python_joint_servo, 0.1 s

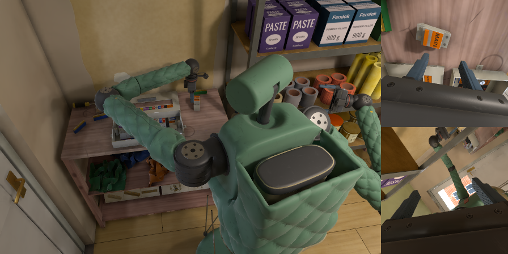R joints -48 29 68 134 -30 76 -132, 282 -517 271, 50 86 5, -31 23 -92, 110. L joints 88 27 -94 102 87 -86 -36, 732 -24 109, -1 0 -100, -93 37 1, 63. Torso joints 693. Base. Camera -461 455 1139, 66 -26 -71, -38 -92 -2
right.servo_j([-0.829, 0.503, 1.191, 2.335, -0.525, 1.333, -2.311])
right.gripper.move(0.110)
left.servo_j([1.529, 0.466, -1.634, 1.786, 1.517, -1.500, -0.630])
left.gripper.move(0.063)
torso.move(0.693)
base.move(0.000, 0.000, 0.000)

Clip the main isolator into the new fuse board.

right.servo_j([-0.830, 0.506, 1.198, 2.338, -0.521, 1.329, -2.305])
left.servo_j([1.533, 0.398, -1.631, 1.714, 1.518, -1.498, -0.662])
torso.move(0.690)
